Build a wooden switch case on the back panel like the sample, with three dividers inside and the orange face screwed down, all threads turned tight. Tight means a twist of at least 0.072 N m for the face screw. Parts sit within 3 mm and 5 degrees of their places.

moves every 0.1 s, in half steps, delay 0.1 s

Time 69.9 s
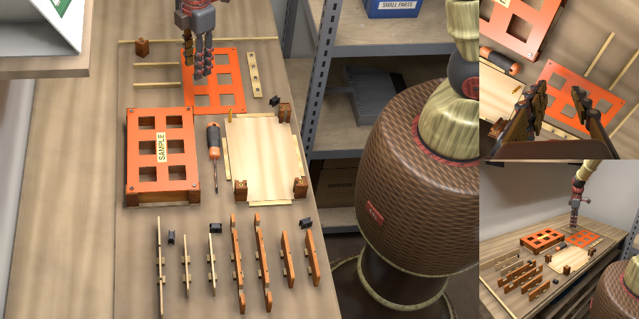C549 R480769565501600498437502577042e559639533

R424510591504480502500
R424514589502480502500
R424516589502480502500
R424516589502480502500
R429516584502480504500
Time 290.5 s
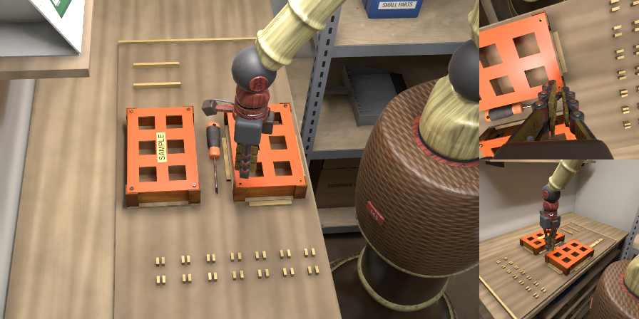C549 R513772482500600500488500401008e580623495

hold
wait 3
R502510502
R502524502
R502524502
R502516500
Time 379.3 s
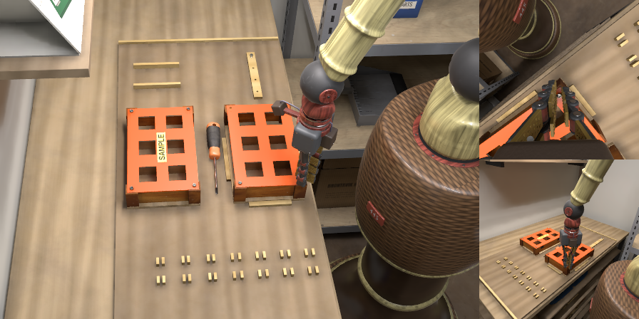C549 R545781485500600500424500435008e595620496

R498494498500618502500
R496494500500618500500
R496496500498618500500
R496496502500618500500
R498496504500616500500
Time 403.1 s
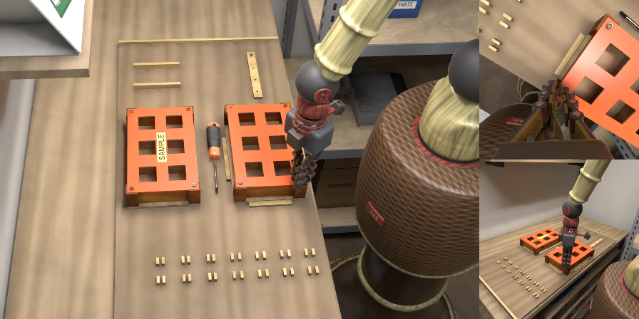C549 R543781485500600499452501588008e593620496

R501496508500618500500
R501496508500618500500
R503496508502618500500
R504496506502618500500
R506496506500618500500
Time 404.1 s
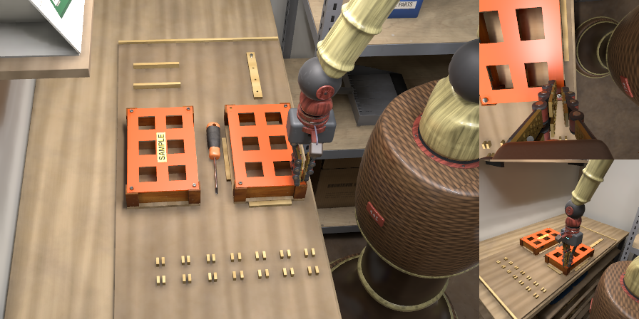C549 R545781487500600500599500484008e594620497

R506496498500618500500
R506496498500618500500
R504496498500592500500
R502496500500544500500
hold
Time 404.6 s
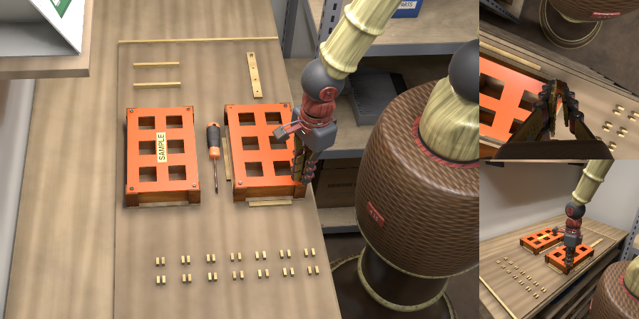C549 R546781487500600500544500410008e595620496

hold
R502496502500500500510
R502496502500500500507
hold
hold
hold
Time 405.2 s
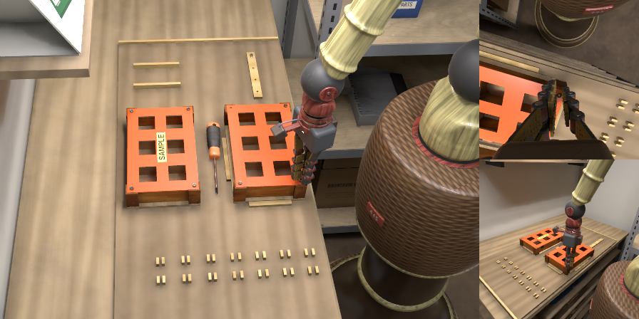C549 R546781487500600500542500409014e595620497

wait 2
R502496500
R502494502500492500500
R500494504500452500500
R498496506500408500500
R496496506500386500500
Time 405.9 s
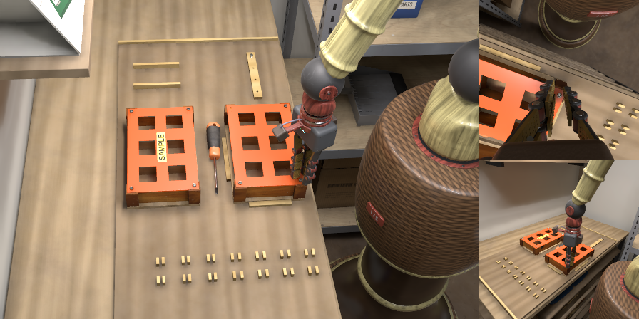C549 R546780487500600500564500423015e595619497

R496496504500382500500
R496498502500382500500
R496498502500382500500
R496496500500382500500
R496496498500382500500
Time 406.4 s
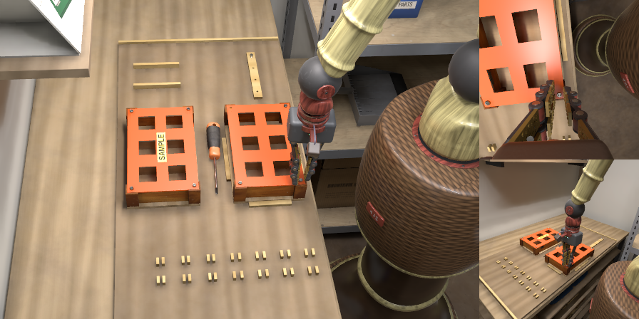C549 R544780487499600500597500522015e594619497

R496498498500382500500
R496498496498382500500
R498496496498382500500
R500496496500382500500
R502496494500382500500
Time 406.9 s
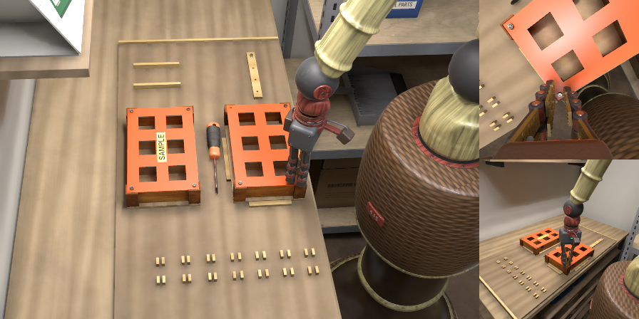C549 R543780486499600499523501597015e594620496

R504498494500382500500
R504498496500382500500
R504498496500382500500
R506496496500382500500
R508496499500382500500
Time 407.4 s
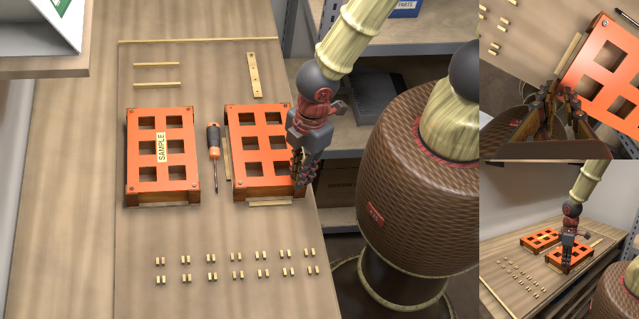C549 R543780484500600500416500554015e594620496

R508498501500384500500
R508498503500384500500
R508498503498382500500
R508498503498382500500
R508498506500382500500
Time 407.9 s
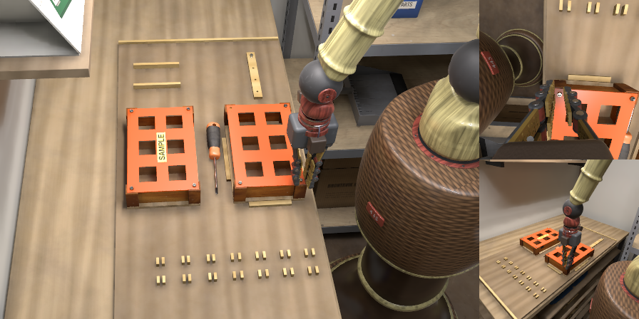C549 R545780484500600499409500459015e595619496

R506498506500382500500
R504498506500382500500
R503500508500390500500
R504500506500432500500
R502502502500476500485
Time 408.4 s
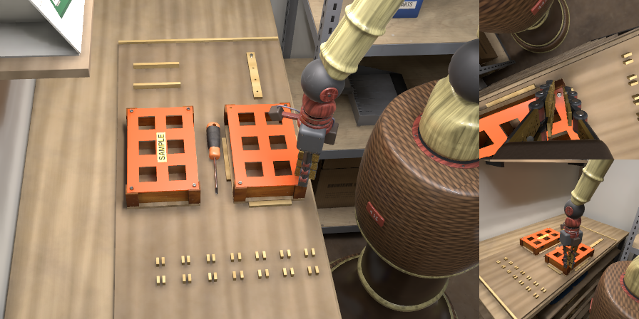C549 R546780486500600500490500401015e595619496

hold
hold
hold
hold
hold
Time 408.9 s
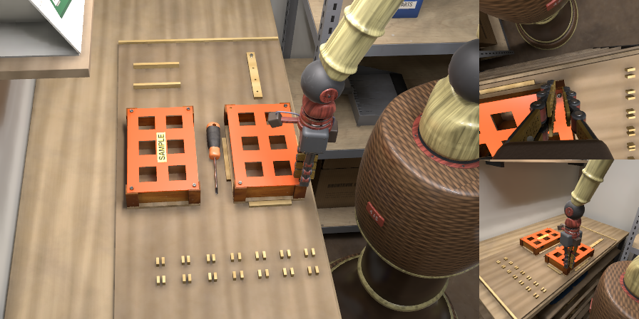C549 R546781486500600500494500400009e595620496

hold
hold
R502496502500508502500
R502496500500550502500
R500496496500594500500
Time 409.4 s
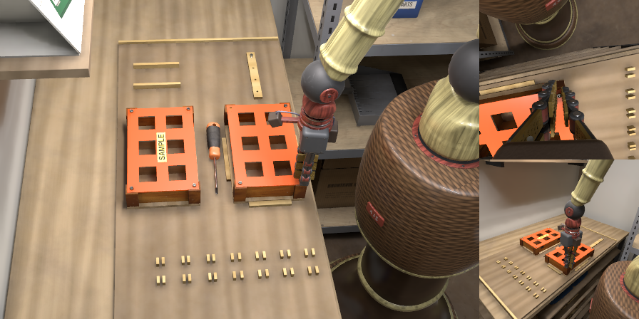C549 R546781486500600500487500401008e595620496

R498496496500614500500
R496496496500616500500
R496496496500618500500
R496496498500618500500
R496496500500618502500
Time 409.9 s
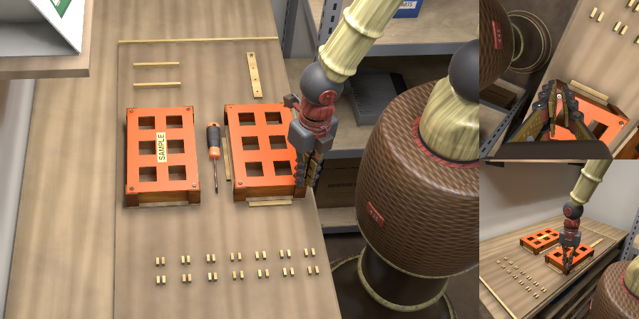C549 R545781484500600500407500464008e594620495

R496496502500618502500
R496496502500618500500
R496496504498618500500
R496496504500618500500
R498496506500618500500
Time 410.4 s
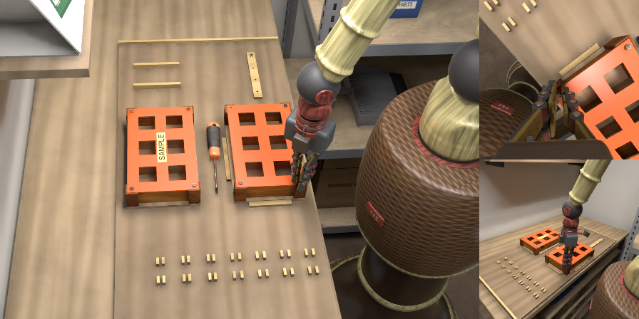C549 R543781485500600499427500568008e593620496

R498496506500618500500
R500496506500618500500
R501496508500618500500
R503496508500618500500
R504496506502618500500
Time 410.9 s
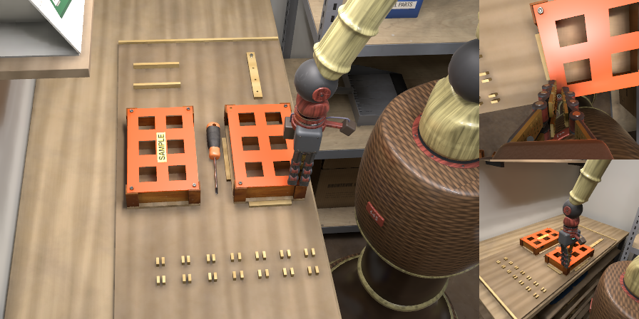C549 R543781486500600499539501592008e593620497

R506496506502618500500
R506496504500618500500
R508496505500618502500
R508496503500618502500
R508496503500618500500
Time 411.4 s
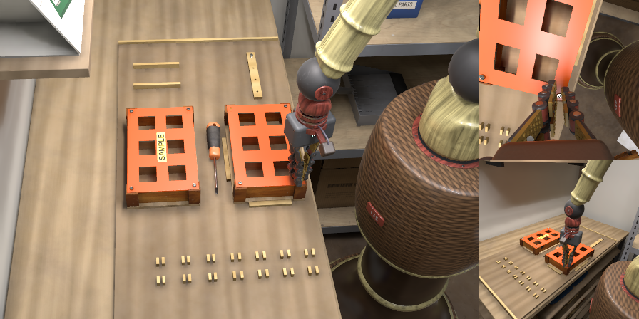C549 R544781487499600500599501516008e594620497

R508496501500618500500
R506496498500618500500
R506496498500618500500
R506496498500610500500
R504496498500568500500
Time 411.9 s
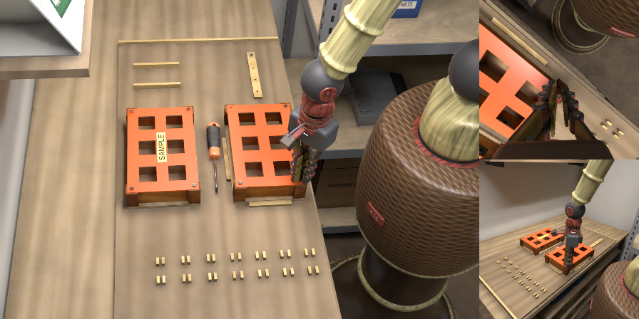C549 R546781487500600501559501419008e595620496

R502496500500524500500
hold
hold
R502496502500500500511
hold
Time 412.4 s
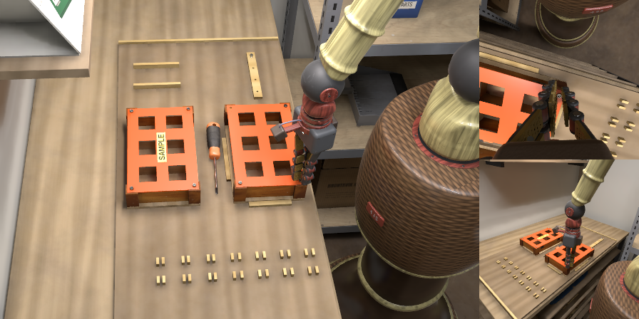C549 R546781486500600501541501409008e595620496

hold
hold
hold
hold
R500494500
R502484500
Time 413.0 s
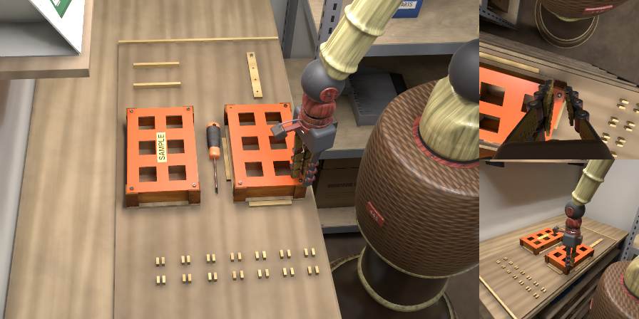C549 R546781487500600501541501409019e595620496

R502474502
R502480502
R502490502
hold
hold
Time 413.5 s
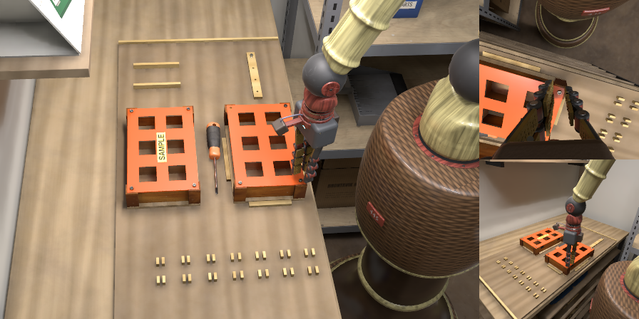C549 R546777487500600501541501409019e598618497

hold
hold
R496496524498490500500
R491492550498480500500
R483488575500470500500
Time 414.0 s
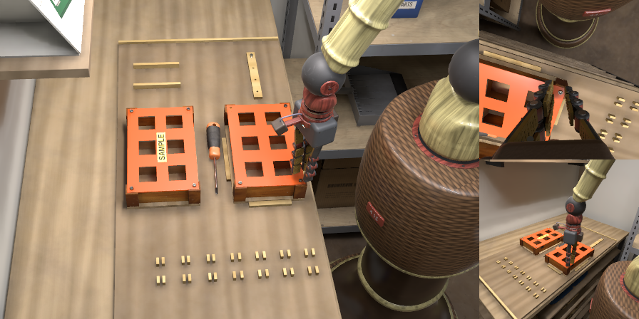C549 R545777490500600500546500411019e598618499

R478486595500460502500
R475486609500456502500
R475486613502454500500
R475486615504452500500
R475488615504452500500
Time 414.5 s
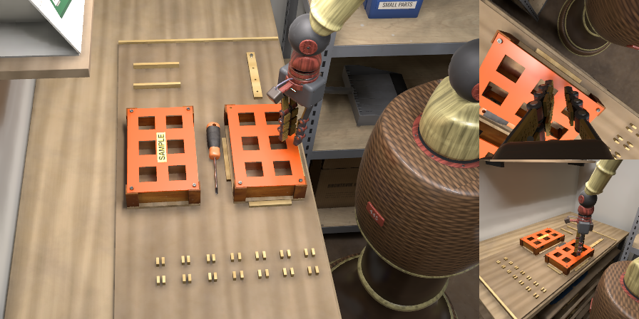C549 R539774517500600499576499435019e596618509

R477492613502452500500
R475494613502452500500
R475496615504452500500
R475498615504452500500
R475502613502452500500
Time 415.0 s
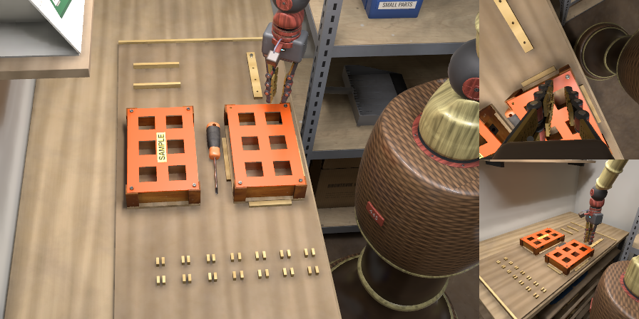C549 R531773551500600499598500479019e589622523

R475506613502452500500
R477512613504452500500
R477518611504452502500
R475522609502454502500
R475526609502454500500
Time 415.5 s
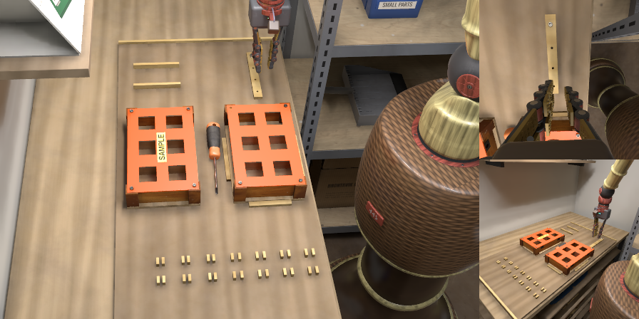C549 R525777579500600499598501519019e580630540

R477526603504456500500
R480526593504460502500
R486524567502472502500
R492524538502484500500
R497514514504492500500
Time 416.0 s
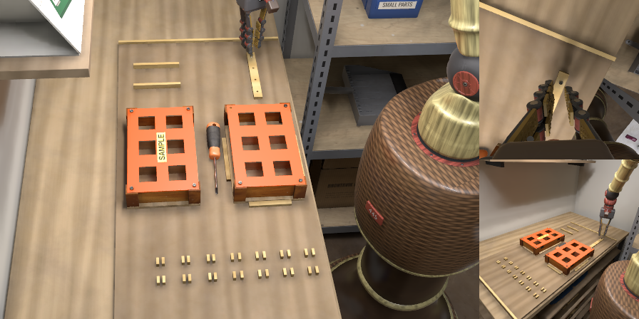C549 R519785603500600499586501551019e574641554

R500502502
hold
hold
hold
hold
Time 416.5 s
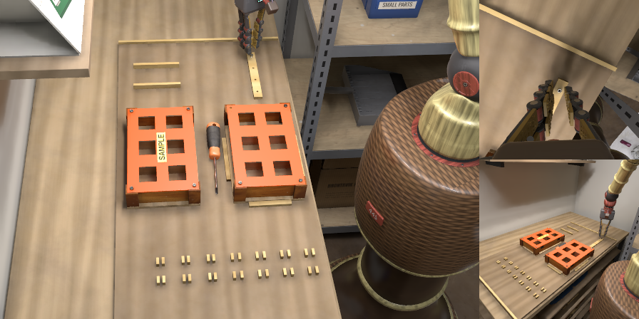C549 R519786604500600500585500553019e574642554

R502498500
R504498498
hold
hold
hold
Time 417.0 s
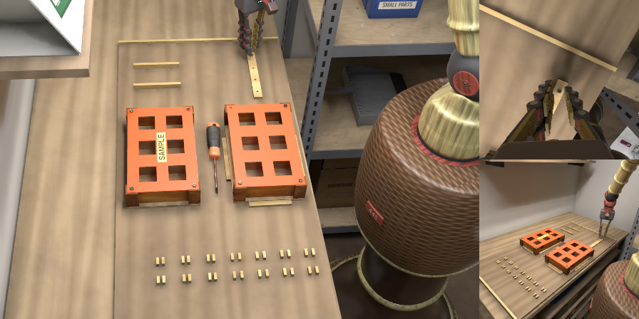C549 R519786604500600500585500553019e574642554

R502508500498500502500
R500520500
R502524498
R502516498
R502506498
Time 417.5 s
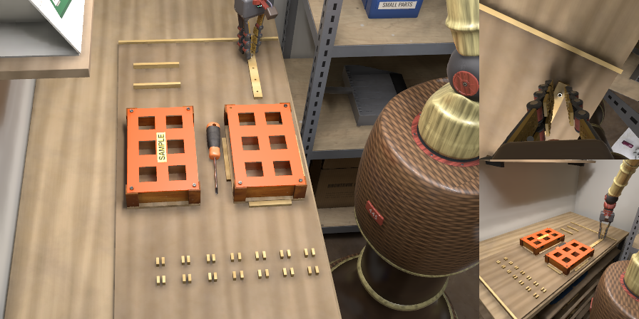C549 R519791604499600499585501553019e572644556

hold
hold
R504498500500500500481
hold
hold
hold
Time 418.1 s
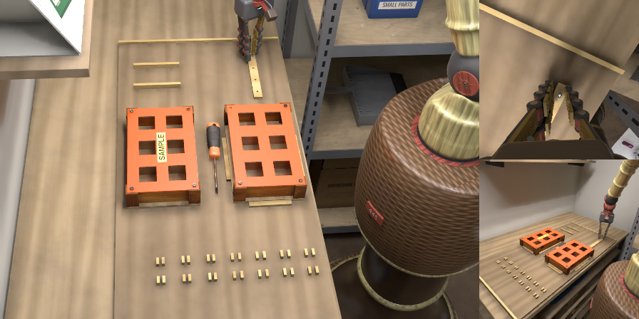C549 R519792604499600499585501553015e572645556

R502496498
hold
hold
hold
hold
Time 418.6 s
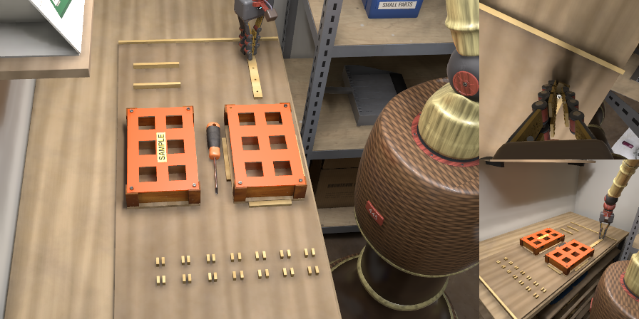C549 R519792604499600499585501553008e572645556

hold
hold
hold
R504494498
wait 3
R502474496
R501452490500494500500
R498442474500464500500
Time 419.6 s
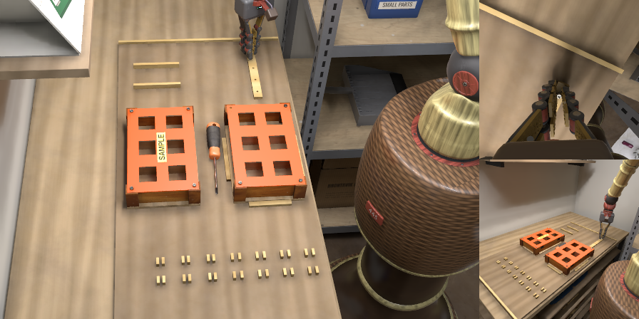C549 R519789603499600500585501553008e574641554

R497448458500430500500
R493454447500410500500
R490458439498400500500
R490464435498396500500
R492468435498394500500
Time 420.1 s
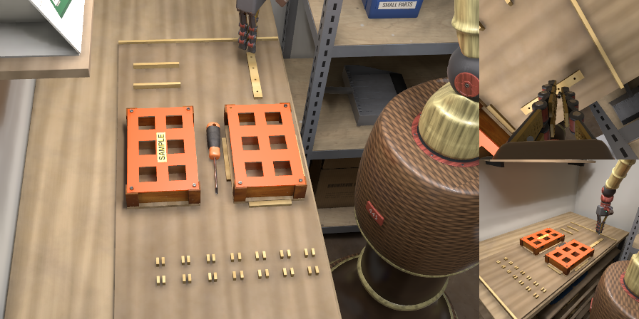C549 R516776590500600500526501596008e577633543

R492474435498394500500
R492480435500394500500
R490488435500396500500
R490492435498396500500
R490494435498394500500
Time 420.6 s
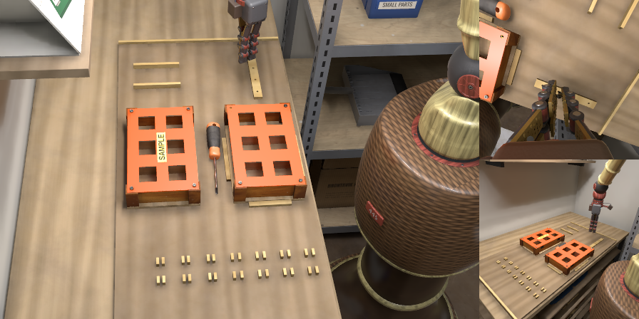C549 R513771572501600500433500575008e577629533

R490494435500394500500
R492494435500394500500
R492494435498394500500
R492494435498396500500
R492494437498396502500
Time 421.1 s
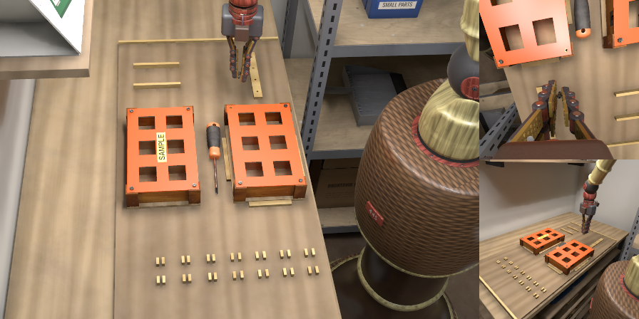C549 R510771555501600501401501484008e577627524

R492494439498400502500
R494496443498410500500
R495502460498436500500
R497508478498462500500
R501506492498482500500
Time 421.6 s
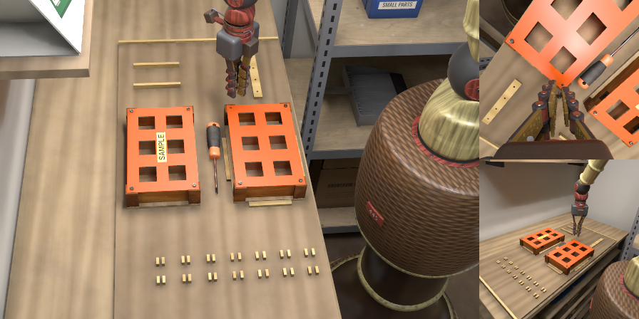C549 R507771541500600501441501419008e576626519

hold
hold
R504496498
hold
hold
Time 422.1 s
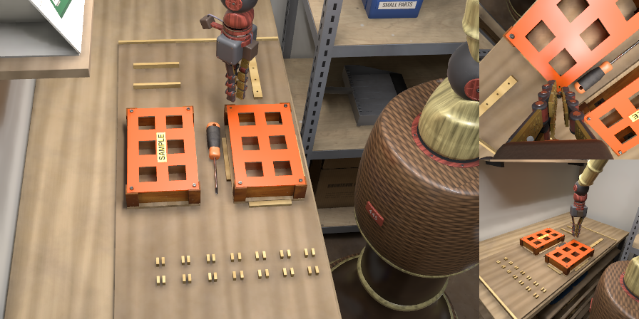C549 R507772540500600500445500417008e576626519

R502510500500500502500
R504522500
R504524500
R502516500
R504510498
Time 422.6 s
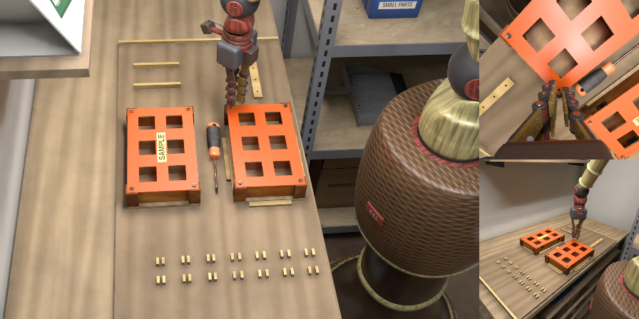C549 R507777540500600500445500416008e573629520

R504506498
R504504498
hold
R502500500
R502502500
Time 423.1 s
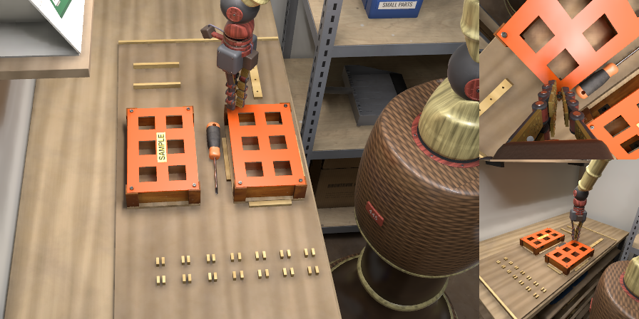C549 R507779540499600500445500417008e573630521

hold
hold
hold
R502500498
R502502496
R502502498
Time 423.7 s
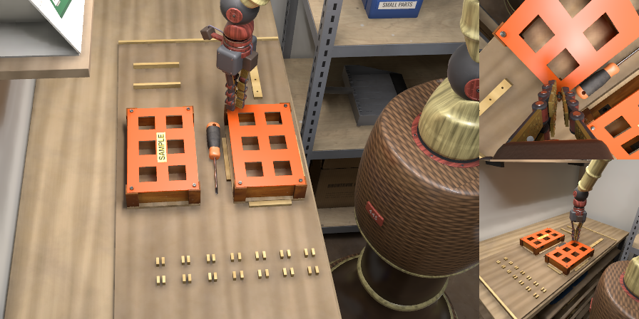C549 R507780540500600500445500417008e572630521

R502502498500508500500
R502500496500550500500
R500496494500594500500
R498496494500614500500
R498496496500616500500
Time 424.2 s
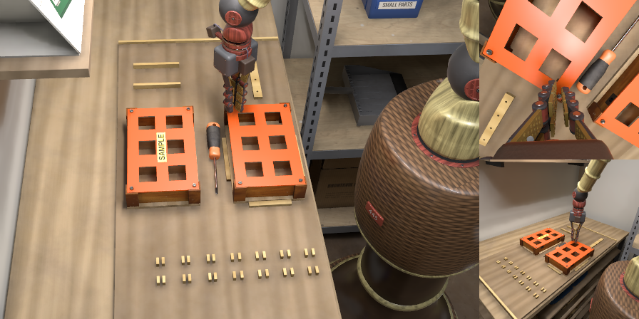C549 R506781540500600500408500461008e571631520

R496496498500616500500
R496496498500618500500
R496496500500618500500
R498496502500618500500
R498496502500618500500
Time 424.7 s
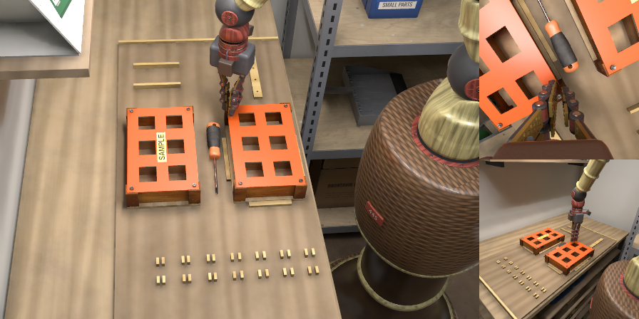C549 R505781540500600500417500556008e570631521

R500496504500616500500
R502496504500616500500
R502496504500618500500
R504496504500618500500
R506496504500618500500
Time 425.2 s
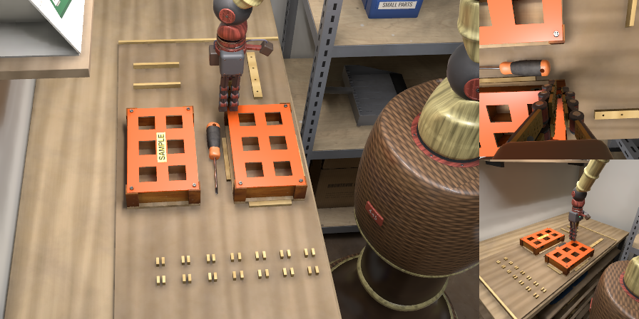C549 R504781541500600499513501599008e570632522

R508496505500618500500
R508496503500618500500
R510496503500618500500
R510496501500616500500
R510496501500616500500
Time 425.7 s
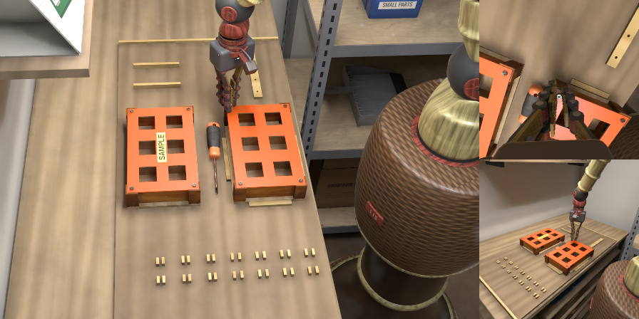C549 R505781543499600499595501532008e571631522

R510496499500618500500
R510496497500618500500
R508496497500616500500
R508496497500616500500
R506496494500618500500
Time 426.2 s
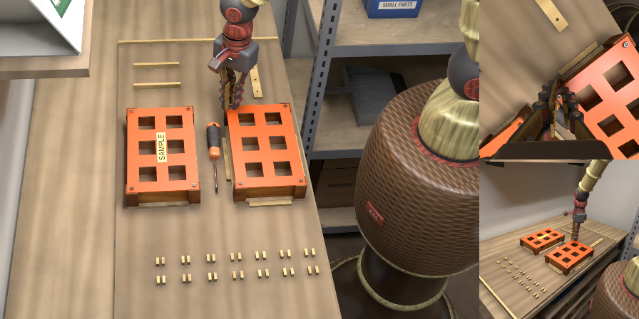C549 R507781542499600500571501430008e572631522

R506496494500618500500
R504496494500610500500
R504496496500568500500
R502496498500524500500
hold
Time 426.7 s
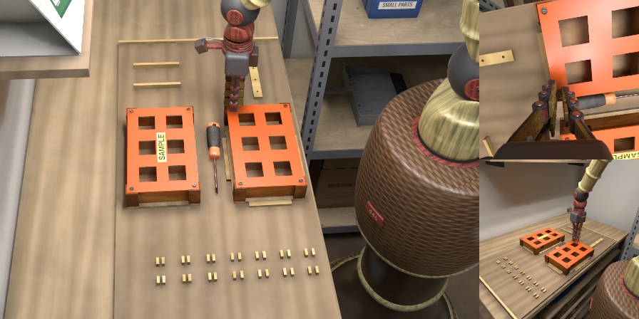C549 R507781541500600500493500400008e572631521

hold
R502496500500500500510
R502496500500500500507
hold
hold
hold
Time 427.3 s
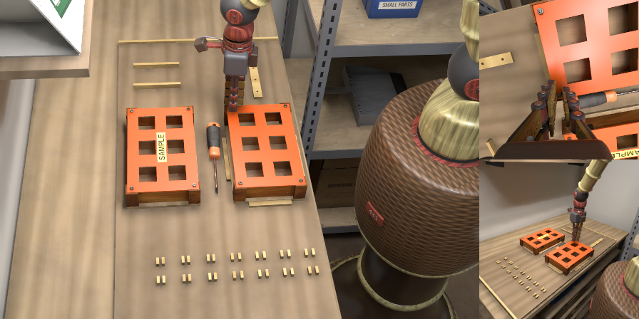C549 R507781541500600500493500400015e572631521

hold
R504496500500492502500
R504496502500450502500
R502494504500406500500
R500494504500386500500
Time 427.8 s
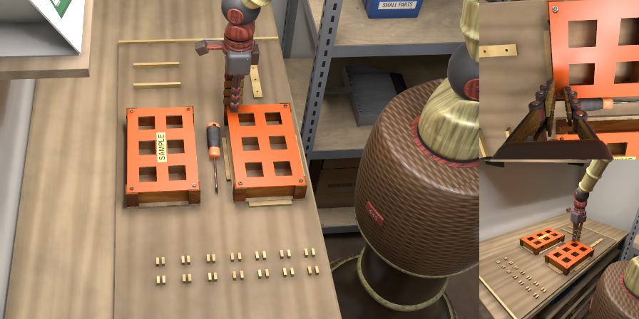C549 R507781542499600500529500404015e572630521

R498496504500382500500
R498498504500382500500
R498496502500382500500
R496496500500382500500
R496496500500382500500
